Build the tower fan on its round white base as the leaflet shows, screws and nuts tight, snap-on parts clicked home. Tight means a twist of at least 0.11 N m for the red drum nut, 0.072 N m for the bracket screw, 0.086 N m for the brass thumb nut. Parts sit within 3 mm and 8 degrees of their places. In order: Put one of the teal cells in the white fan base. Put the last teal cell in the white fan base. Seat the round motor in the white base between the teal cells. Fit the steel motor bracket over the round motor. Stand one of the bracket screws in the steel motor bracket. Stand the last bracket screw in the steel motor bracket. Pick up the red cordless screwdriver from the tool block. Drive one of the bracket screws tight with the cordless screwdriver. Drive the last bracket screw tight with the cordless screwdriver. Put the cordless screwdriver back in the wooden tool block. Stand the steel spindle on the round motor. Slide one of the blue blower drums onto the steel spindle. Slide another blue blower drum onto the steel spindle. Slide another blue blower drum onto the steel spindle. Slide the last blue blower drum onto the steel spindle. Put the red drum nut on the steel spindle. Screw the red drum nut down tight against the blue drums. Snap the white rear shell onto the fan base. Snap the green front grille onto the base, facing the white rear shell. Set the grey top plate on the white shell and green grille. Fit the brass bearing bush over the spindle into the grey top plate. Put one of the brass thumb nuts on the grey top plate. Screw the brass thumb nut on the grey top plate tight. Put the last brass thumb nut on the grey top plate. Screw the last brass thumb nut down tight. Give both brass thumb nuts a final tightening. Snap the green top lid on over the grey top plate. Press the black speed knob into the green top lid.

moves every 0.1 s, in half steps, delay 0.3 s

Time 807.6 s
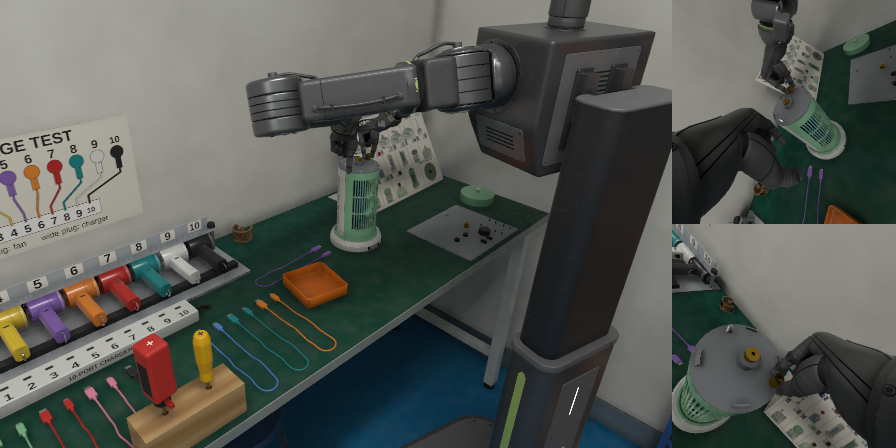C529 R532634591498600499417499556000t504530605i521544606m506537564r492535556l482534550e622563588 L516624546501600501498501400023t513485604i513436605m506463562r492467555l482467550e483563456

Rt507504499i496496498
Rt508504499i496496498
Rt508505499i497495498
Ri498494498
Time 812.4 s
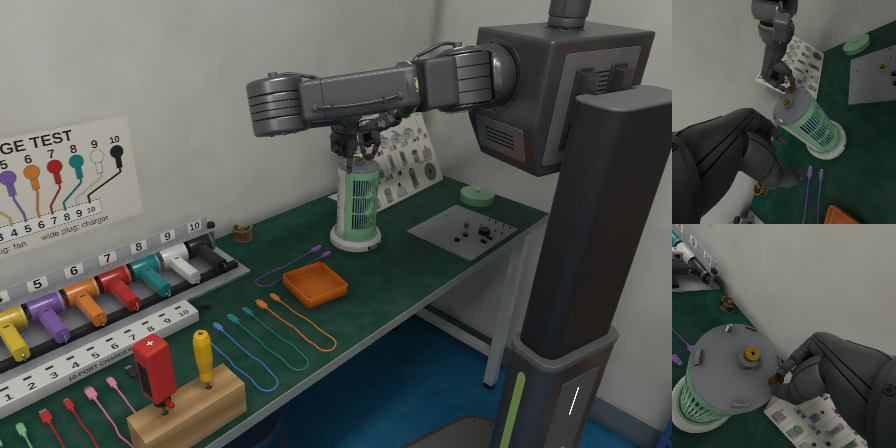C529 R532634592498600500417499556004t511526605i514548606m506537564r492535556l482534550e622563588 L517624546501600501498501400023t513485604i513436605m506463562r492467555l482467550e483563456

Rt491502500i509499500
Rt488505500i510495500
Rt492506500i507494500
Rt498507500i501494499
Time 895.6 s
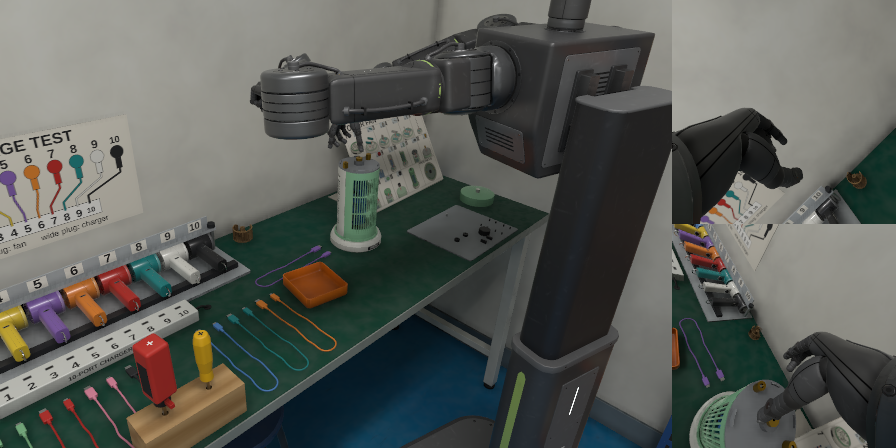C529 R515623576501600499405501532073t512494604i516585605m503573605r489560602l480549588e608554581 L470591536476591535550542425023t513485604i513436605m506463562r492467555l482467550e492553427

hold
R506498499502492500500t500505501i500490501m500494499r500495500l501498501
R514496498502472500500t500510501i500485501m500489499r500488500l500494503
R520492498504454500500t500515501i500485501m500488500r500488500l500490504
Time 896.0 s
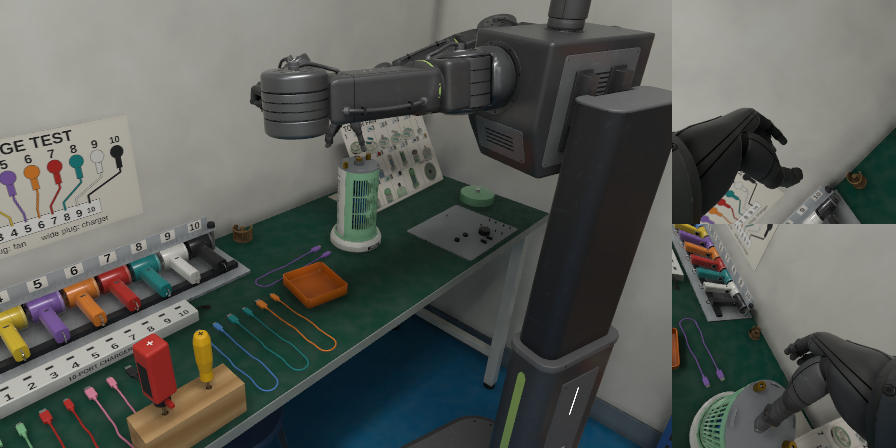C529 R515623576501600499405501532081t512489603i518589604m504589605r489589602l476586587e608554581 L470591536476591535550542425023t513485604i513436605m506463562r492467555l482467550e492553427

R526490499504442502500t500513500i500487500m500487500r500489500l500489503
R526492499504440502500t500512500i500487500m500487500r500488500l500488501
R524500499504442502500t500512500i500488500m500488500r500488500l500490500
R520514498504452500500t500512500i500495500m500488500r500488500
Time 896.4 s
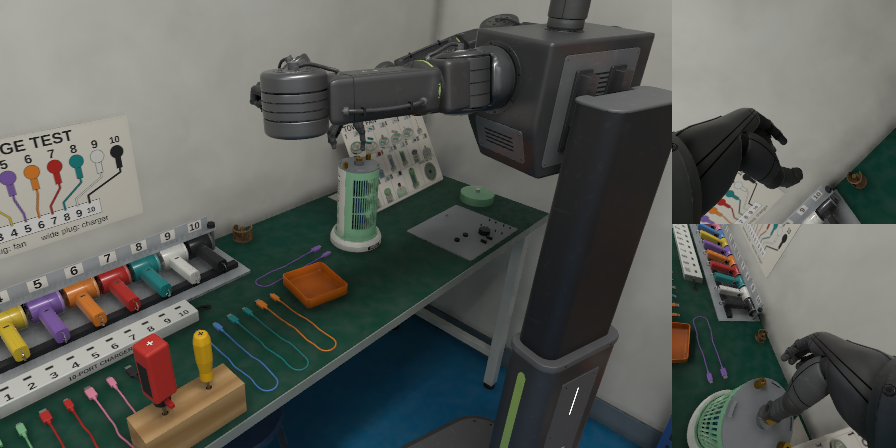C529 R517622575501600501401501517061t513502605i518573605m504578605r489577602l477576591e610554582 L470591536476591535550542425023t513485604i513436605m506463562r492467555l482467550e492553427

R514534500502468500500t500510500i500496500m500495500r500495500l500499499
R510540499t500503500m500495500r500495500l500497500
R506530499i501500500m500500501l500497500
Rt500503499i500497500m500498500
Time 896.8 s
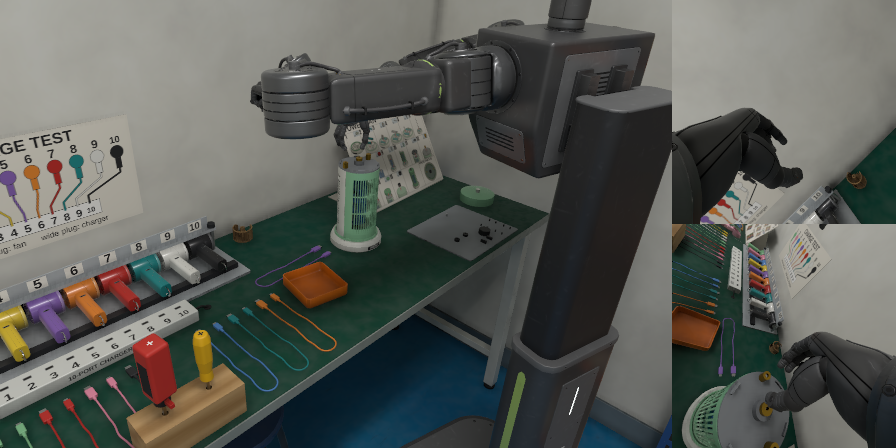C529 R520623575500600503401500486033t512516605i517561605m504562605r489563602l477564592e614557585 L470591536476591535550542425023t513485604i513436605m506463562r492467555l482467550e492553427

R504506498t500501500i500499500
Rt500503500l500499500
Rt500504500i500498500m500498500
Rt500501500i500501500m500499500
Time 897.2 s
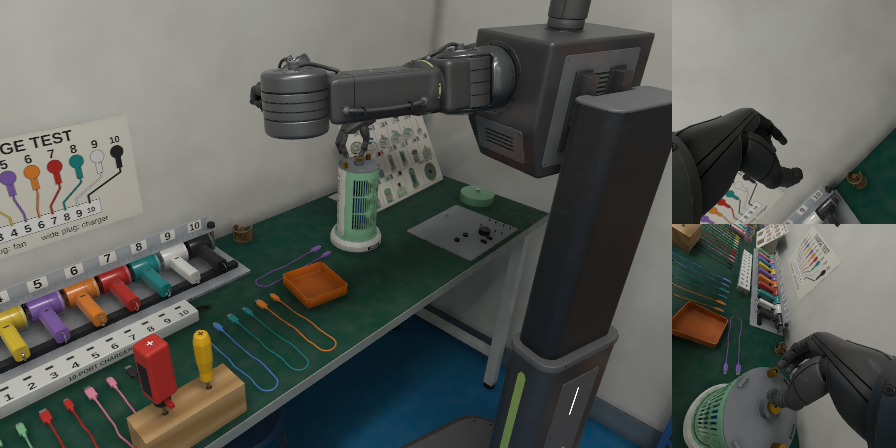C529 R521628575500600503402500482027t512519604i518559605m504560605r489560602l477561592e615561585 L470591536476591535550542425023t513485604i513436605m506463562r492467555l482467550e492553427

R502506498500498502500t500499500i500501500e494500497
R502514498i500501500e493506495
R502518498e493510495
R502516498e495512495
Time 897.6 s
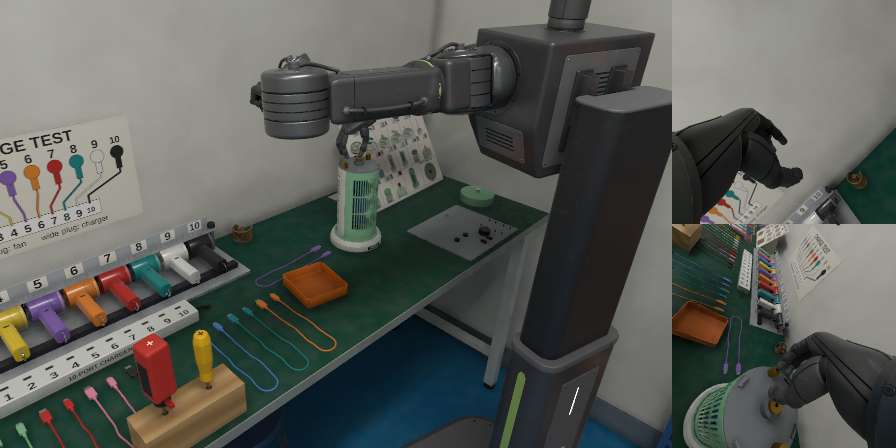C529 R521628575500600503402500482024t513522604i518558605m504558605r489559602l477561592e615561584 L470591536476591535550542425023t513485604i513436605m506463562r492467555l482467550e492553427

Re496512498
hold
hold
hold
